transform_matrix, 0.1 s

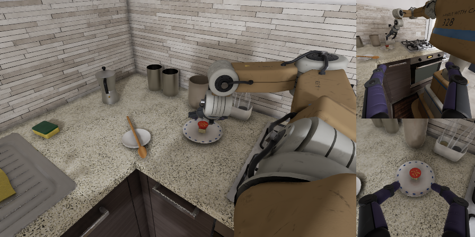R 327 -632 138, 39 -59 -70, -84 -53 -1, 66, tips 0 -41 142, 0 41 142. L 341 75 211, -45 -88 -13, -89 44 7, 126, tips 0 75 146, 0 -74 147. Camera 68 -74 566, 47 -67 -58, -82 -58 0
right matrix: 0.368 -0.845 0.388 0.327 -0.601 -0.535 -0.594 -0.632 0.710 -0.014 -0.704 0.138; gripper: 0.066; thumb: 0.000 -0.041 0.142; index: 0.000 0.041 0.142
left matrix: 0.003 -0.893 -0.449 0.341 -0.151 0.444 -0.883 0.075 0.989 0.070 -0.133 0.211; gripper: 0.126; thumb: 0.000 0.075 0.146; index: 0.000 -0.074 0.147

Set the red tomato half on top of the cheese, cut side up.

done
